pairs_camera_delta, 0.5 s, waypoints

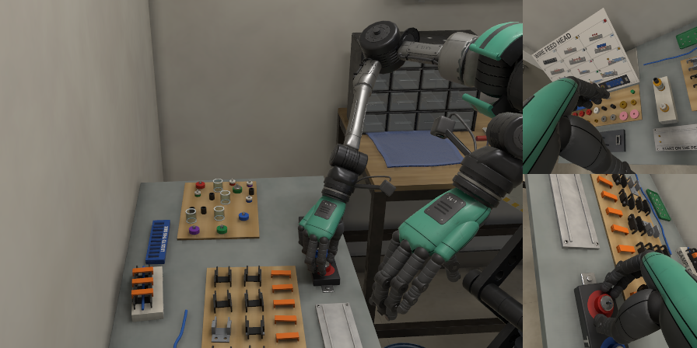R 132 187 1347, 0 89 46, -58 38 -72, 29, tips 15 25 124, 24 69 126, 6 69 125, -10 40 66, -21 39 59. L 197 142 815, 0 88 47, 90 -21 39, 96, tips 15 12 123, 21 -106 124, 4 -106 125, -13 -107 122, -28 -104 102. Base. Camera 827, 0 -89 -47

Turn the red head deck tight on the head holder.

R: position x=-1 y=+1 z=+0 rotation rx=+0.0 ry=+4.7 rz=+2.4 grip=-14 thumb thumb_x=+0 thumb_y=+5 thumb_z=+0 index index_x=+0 index_y=-9 index_z=+0 middle middle_x=+0 middle_y=-8 middle_z=+0 ring ring_x=+0 ring_y=+0 ring_z=-1 little little_x=-1 little_y=+1 little_z=-1 | L: position x=+0 y=+0 z=+0 rotation rx=-0.1 ry=+0.0 rz=+0.0 | base forward=+0 left=+0 turn_left=+0.0
